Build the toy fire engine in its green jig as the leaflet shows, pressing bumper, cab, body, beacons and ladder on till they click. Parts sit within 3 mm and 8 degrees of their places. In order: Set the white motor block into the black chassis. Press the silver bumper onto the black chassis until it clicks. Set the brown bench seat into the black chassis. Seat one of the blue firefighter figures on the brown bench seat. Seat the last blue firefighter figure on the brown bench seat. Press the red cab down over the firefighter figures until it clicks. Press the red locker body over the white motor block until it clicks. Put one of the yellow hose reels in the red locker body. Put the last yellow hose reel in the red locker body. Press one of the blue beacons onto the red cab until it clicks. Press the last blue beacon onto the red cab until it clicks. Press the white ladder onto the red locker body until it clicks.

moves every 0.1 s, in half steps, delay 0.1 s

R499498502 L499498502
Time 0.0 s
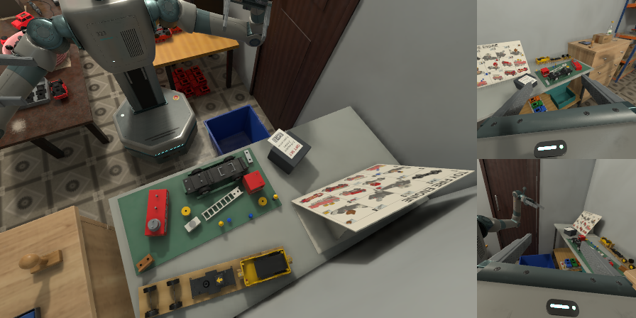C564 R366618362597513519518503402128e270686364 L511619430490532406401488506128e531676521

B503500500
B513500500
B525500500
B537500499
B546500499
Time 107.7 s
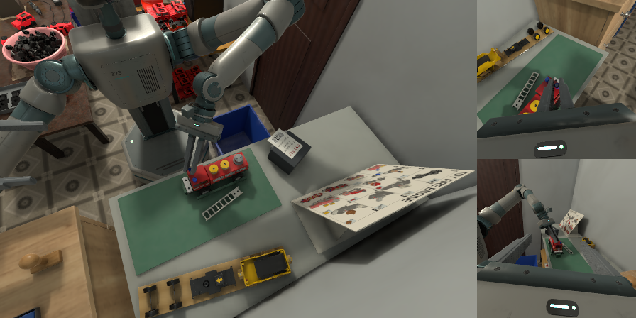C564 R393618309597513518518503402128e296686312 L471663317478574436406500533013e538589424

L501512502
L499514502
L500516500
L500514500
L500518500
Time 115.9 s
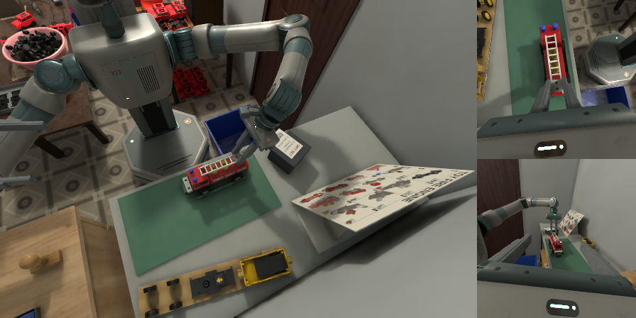C564 R393618309597513518518503402128e296686312 L509665333463591481457501590029e553614428

hold
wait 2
L501500502500500500520
hold
hold
L501494502
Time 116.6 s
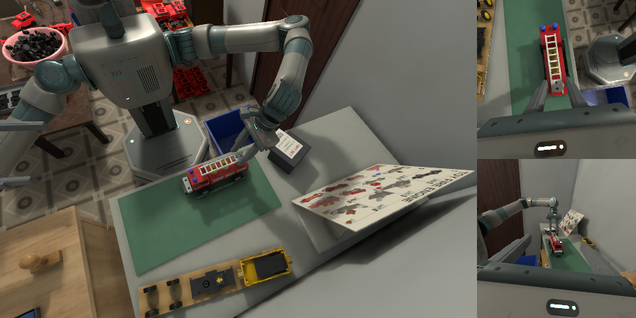C564 R393618309597513518518503402128e296686312 L509665333462591481457500590049e553614428

L503472505
L513446509
L532420518
L553404529e493470521
L570402537
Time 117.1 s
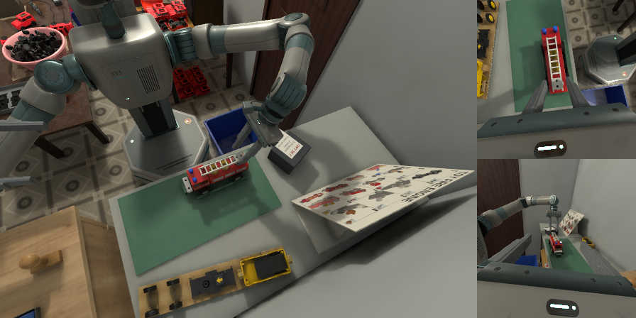C564 R393618309597513518518503402128e296686312 L511658334463591481457500590049e553612429

L573412540
L566430536
L553450529
L532470520
hold
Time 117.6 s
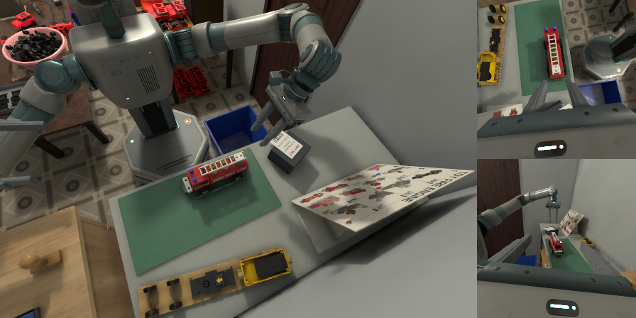C564 R393618309597513518518503402128e296686312 L526641341462591481456501590049e552608434

hold
L501496502
hold
hold
hold
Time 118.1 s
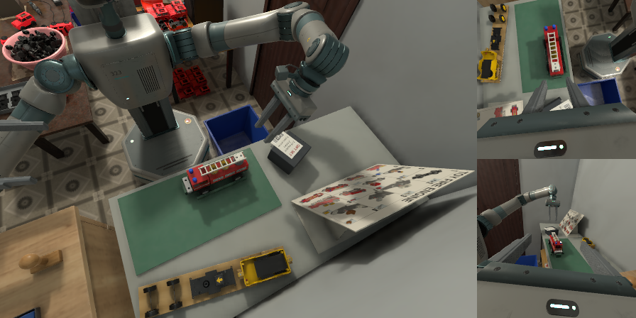C564 R393618309597513518518503402128e296686312 L527640342462591481457500590049e552608434

hold
hold
hold
hold
hold
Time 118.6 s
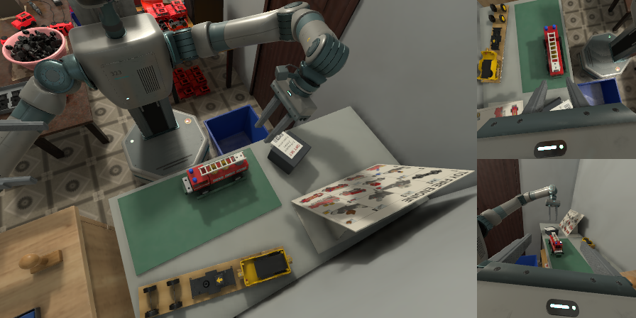C564 R393618309597513518518503402128e296686312 L527640342463591481457500590049e552607434

hold
